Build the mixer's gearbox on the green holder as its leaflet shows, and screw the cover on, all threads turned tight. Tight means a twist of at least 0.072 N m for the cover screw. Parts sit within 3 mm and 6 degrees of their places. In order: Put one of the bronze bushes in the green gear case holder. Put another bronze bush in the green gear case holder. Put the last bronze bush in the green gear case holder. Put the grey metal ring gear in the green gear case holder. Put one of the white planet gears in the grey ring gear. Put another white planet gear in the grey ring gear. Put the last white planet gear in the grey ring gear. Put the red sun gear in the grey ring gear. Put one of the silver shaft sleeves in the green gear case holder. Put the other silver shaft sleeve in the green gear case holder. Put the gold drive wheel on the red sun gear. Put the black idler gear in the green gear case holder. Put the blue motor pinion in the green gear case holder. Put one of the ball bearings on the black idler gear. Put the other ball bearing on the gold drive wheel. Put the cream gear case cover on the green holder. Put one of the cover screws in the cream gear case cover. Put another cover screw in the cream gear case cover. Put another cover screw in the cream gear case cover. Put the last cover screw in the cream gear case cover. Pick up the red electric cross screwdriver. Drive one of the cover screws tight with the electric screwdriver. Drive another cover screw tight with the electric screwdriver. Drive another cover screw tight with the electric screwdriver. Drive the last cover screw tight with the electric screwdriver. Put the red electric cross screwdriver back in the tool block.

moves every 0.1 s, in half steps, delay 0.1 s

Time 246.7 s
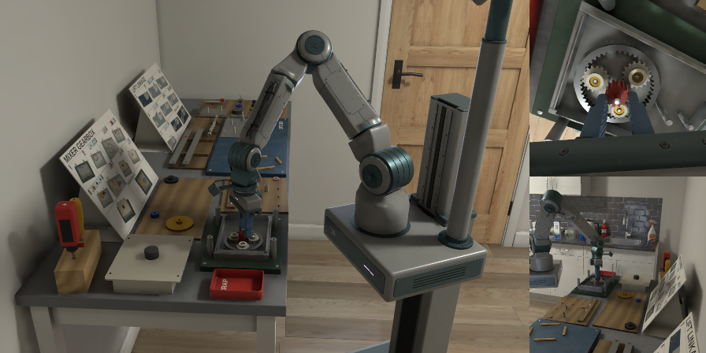C526 R488697565500600500455500589023e533581615

hold
hold
R500502500500500500510
R500502500500500500506
hold
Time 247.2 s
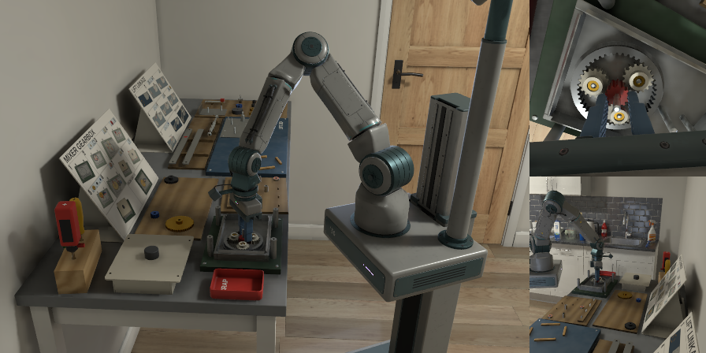C526 R488699565500600500455500589025e531581614

hold
R500496498
R500484500
R500468502
R500448508
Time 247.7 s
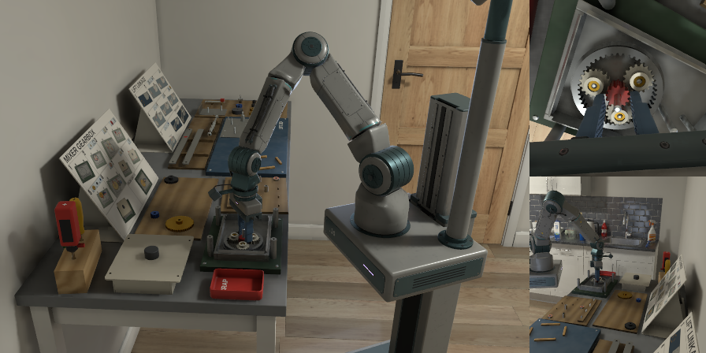C526 R488698565500600500455500589029e533580614

R502436516500498500500
R507452544500494500500
R513476574500492500497
R517498600500490498500
R519506610500490498500
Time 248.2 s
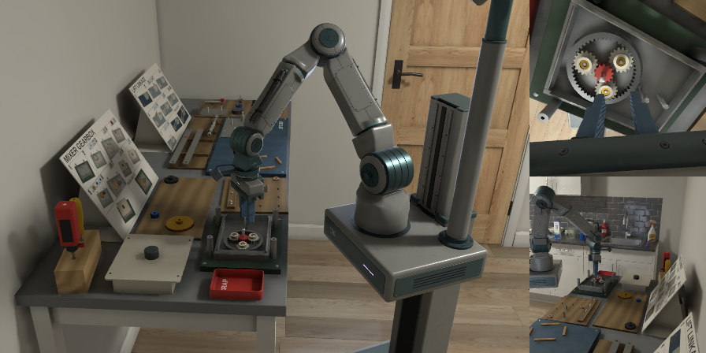C526 R489687574500600500452500588028e544576618

R521510614500488500500
R523508616500488500500
R521508618502488500500
R521508616502490500500
R519510616502488500500
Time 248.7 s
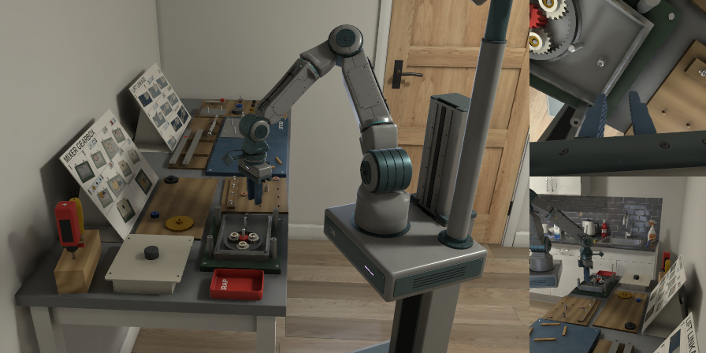C526 R495689603500600500444501583026e560580632

R521510616500488500500
R519508616500488500500
R521508616500490500500
R519508610502490500500
R517510604502490500500
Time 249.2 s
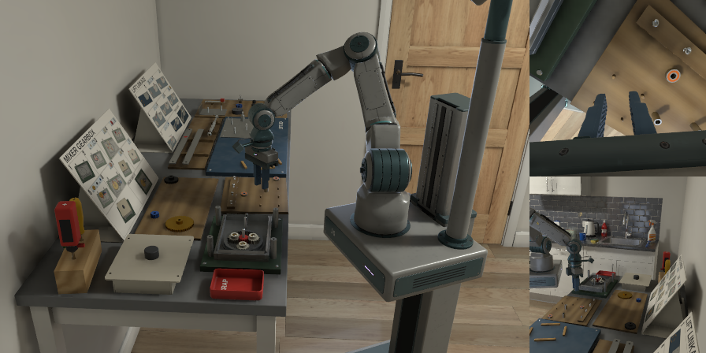C526 R500691635500600499435501576026e577589644

R513512586502490500500
R511514568
R508516540500496500500
R504516518
R502510506
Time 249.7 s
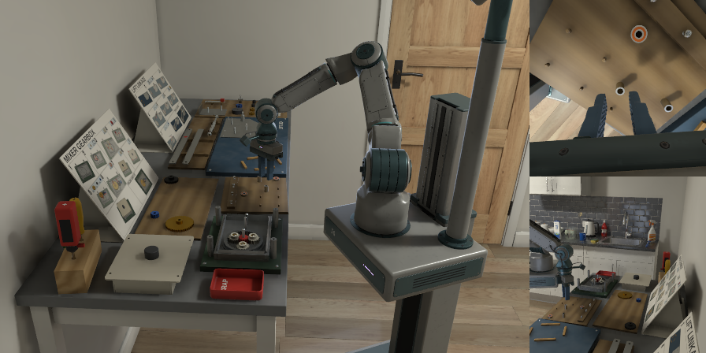C526 R503695652500600499430501572026e581595649

R500504502
hold
hold
hold
R498510498
R498520498
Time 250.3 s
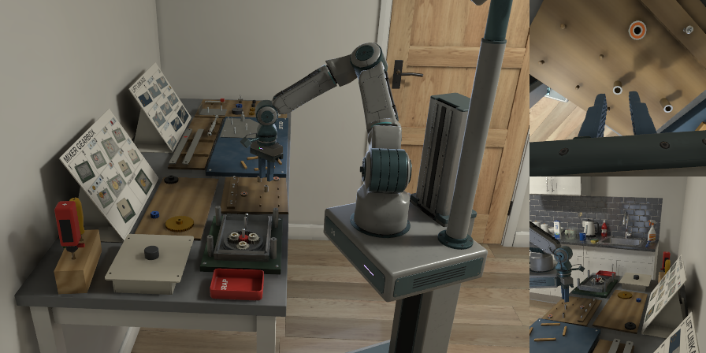C526 R503696653500600500430500572026e581595649

R498532498
R500536500
R500530500
R500520500
hold
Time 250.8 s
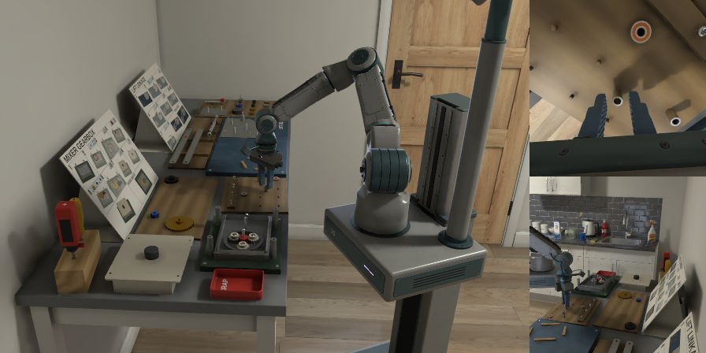C526 R503703653501600500430501572026e578599651

hold
hold
R500500498500500500474
hold
R500500500
hold
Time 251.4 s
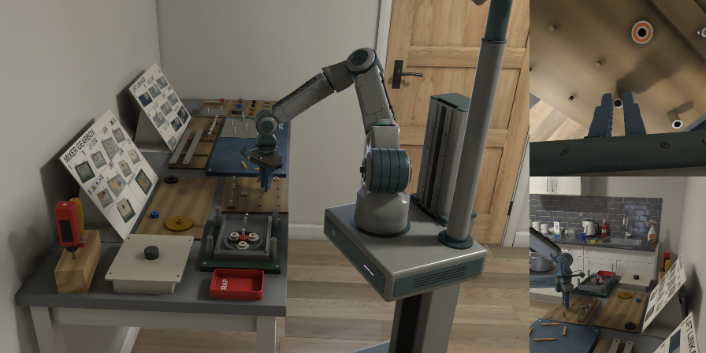C526 R503704653500600500430500572012e578600651

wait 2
R498486494500498500500
R496474484500494500500
R491466454502486500500
R485468424500478500500
R479470400500472500500
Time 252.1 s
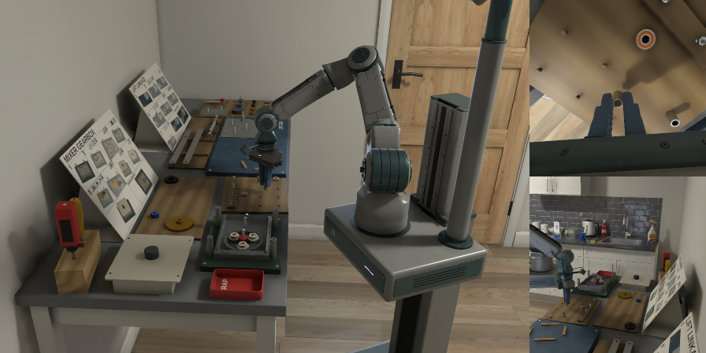C526 R502699647500600501426500567012e577595648

R477472392500468500500
R477472390500468500500
R477472390498468500500
R477472392498468500500
R477472392498466500500
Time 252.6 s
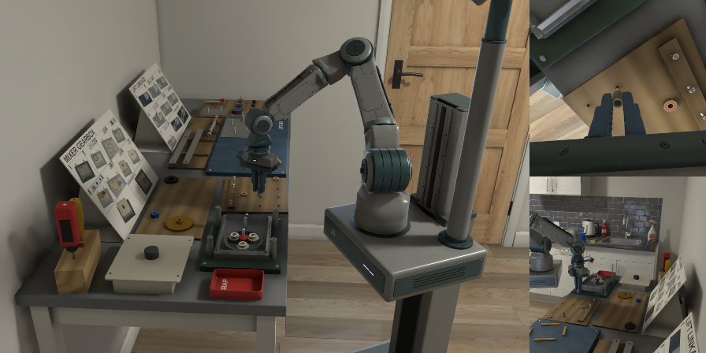C526 R496692620500600500410500544012e567589643

R475472390500466500500
R475472390500468500500
R477472396500470500500
R479476404498472500500
R483486420498476500500
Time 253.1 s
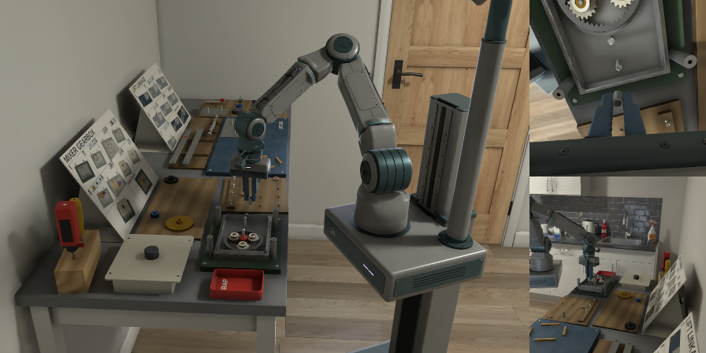C526 R490685592500600501402500517012e554586636

R487496438500482500500
R492508462500488500500
R496514482
R498512496
hold
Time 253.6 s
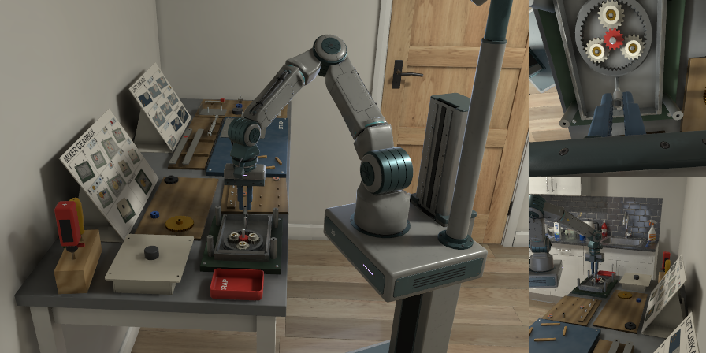C526 R487685581500600500400500506012e546587633

hold
hold
R500504500
R502510498
R502516498
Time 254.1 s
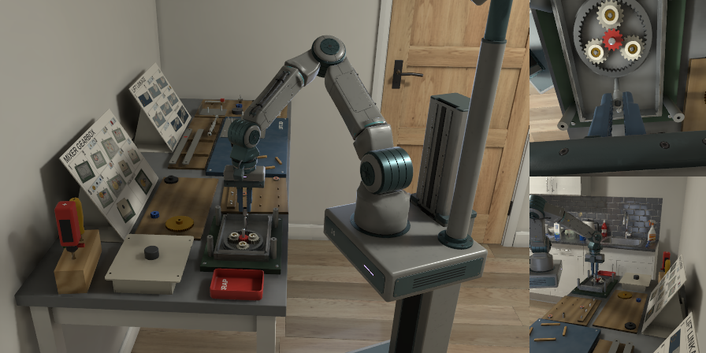C526 R487686581500600500400500506012e546587633

R500520500
R500532500502500500500
R500542500504500500500
R500548500
R500544500502500500500
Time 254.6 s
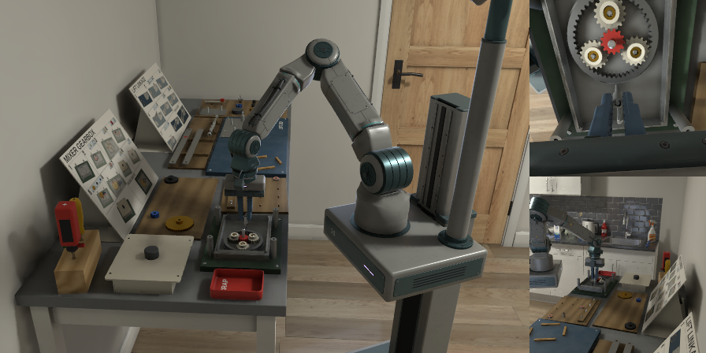C526 R488694581500600502400500506012e542590633

R500534500
R500520500
hold
hold
R500502500500500500510
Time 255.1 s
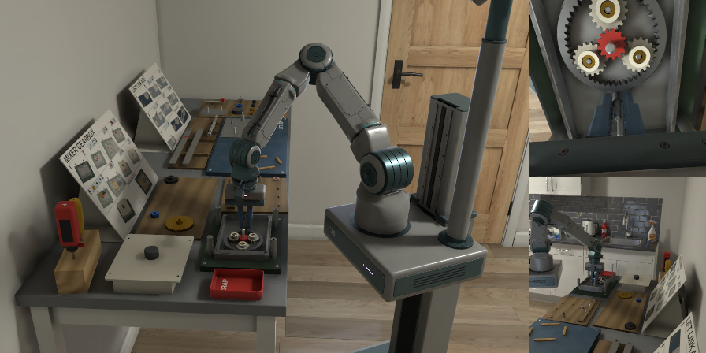C526 R488700581500600503400500506012e538593633

R500502500500500500506
hold
hold
R500496500
R500484500
R500468500
